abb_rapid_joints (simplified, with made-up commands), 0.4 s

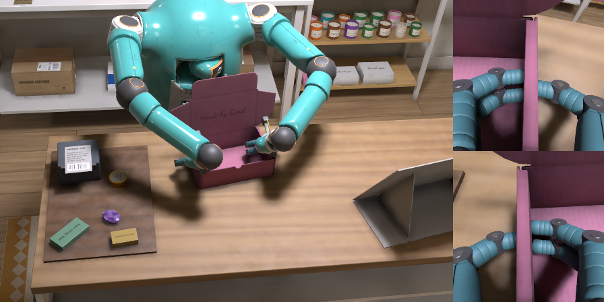R joints 111 34 -94 55 133 -111 -49, 462 -99 24, -72 -6 -69, -6 100 -1, 5, tips 0 -12 128, 12 9 132, -12 11 129. L joints 106 45 -85 70 128 -107 -39, 444 130 22, -69 -2 -72, -4 100 0, 5, tips 0 11 128, 12 -10 131, -12 -11 129. Torso joints 411. Base. Camera 1881 -430 1373, -71 22 -67, 26 96 5
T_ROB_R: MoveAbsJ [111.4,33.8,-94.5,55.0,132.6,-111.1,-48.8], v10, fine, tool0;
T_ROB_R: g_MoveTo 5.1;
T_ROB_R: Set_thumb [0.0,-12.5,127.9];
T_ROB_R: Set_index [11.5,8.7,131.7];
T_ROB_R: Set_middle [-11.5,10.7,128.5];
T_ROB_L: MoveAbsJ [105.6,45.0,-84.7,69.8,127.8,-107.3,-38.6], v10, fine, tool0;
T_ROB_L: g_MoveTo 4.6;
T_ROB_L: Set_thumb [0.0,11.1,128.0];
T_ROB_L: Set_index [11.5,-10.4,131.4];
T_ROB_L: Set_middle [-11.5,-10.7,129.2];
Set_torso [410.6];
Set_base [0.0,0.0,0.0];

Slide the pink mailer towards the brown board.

T_ROB_R: MoveAbsJ [111.2,33.5,-94.5,54.4,132.7,-111.6,-49.2], v40, fine, tool0;
T_ROB_R: g_MoveTo 0.0;
T_ROB_R: Set_thumb [0.0,-5.5,124.4];
T_ROB_R: Set_index [11.5,-2.3,124.7];
T_ROB_R: Set_middle [-11.5,9.7,127.5];
T_ROB_L: MoveAbsJ [105.5,44.5,-84.7,69.0,128.1,-107.8,-39.0], v40, fine, tool0;
T_ROB_L: g_MoveTo 0.0;
T_ROB_L: Set_thumb [0.0,3.4,123.3];
T_ROB_L: Set_index [11.5,-1.8,126.6];
T_ROB_L: Set_middle [-11.5,-7.0,126.3];
Set_base [5.1,-17.3,0.7];
